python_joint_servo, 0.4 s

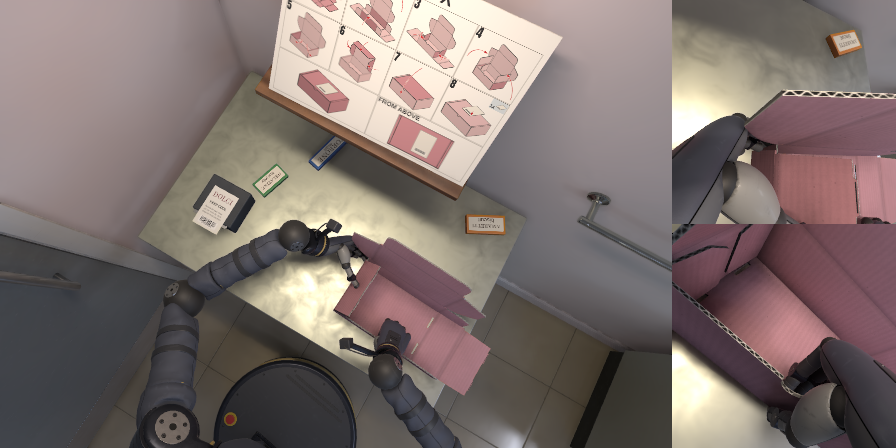R joints 56 22 -71 107 39 -92 62, 478 -9 14, -21 -4 -98, 96 19 -21, 0, tips 16 33 124, 20 46 123, 4 45 124, -12 46 120, -28 49 110. L joints 40 40 -33 90 81 -67 70, 583 138 91, -19 -90 -39, -80 -10 60, 96, tips 16 8 123, 21 -105 125, 4 -106 126, -12 -107 122, -28 -104 102. Torso joints 636. Base. Camera 434 114 1231, 17 13 -98, 63 -78 0
right.servo_j([0.980, 0.376, -1.238, 1.862, 0.676, -1.599, 1.085])
right.gripper.move(0.000)
right.move_thumb(0.016, 0.033, 0.124)
right.move_index(0.020, 0.046, 0.123)
right.move_middle(0.004, 0.045, 0.124)
right.move_ring(-0.012, 0.046, 0.120)
right.move_little(-0.028, 0.049, 0.110)
left.servo_j([0.702, 0.694, -0.584, 1.573, 1.421, -1.177, 1.218])
left.gripper.move(0.096)
left.move_thumb(0.016, 0.008, 0.123)
left.move_index(0.021, -0.105, 0.125)
left.move_middle(0.004, -0.106, 0.126)
left.move_ring(-0.012, -0.107, 0.122)
left.move_little(-0.028, -0.104, 0.102)
torso.move(0.636)
base.move(0.000, 0.000, 0.000)

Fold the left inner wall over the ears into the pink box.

right.servo_j([0.972, 0.373, -1.247, 1.845, 0.680, -1.596, 1.081])
right.move_thumb(0.017, 0.054, 0.116)
right.move_index(0.020, 0.042, 0.121)
right.move_middle(0.004, 0.041, 0.122)
left.servo_j([0.619, 0.733, -0.641, 1.831, 1.005, -1.051, 1.548])
left.move_middle(0.003, -0.104, 0.126)
left.move_ring(-0.013, -0.103, 0.123)
left.move_little(-0.028, -0.104, 0.103)
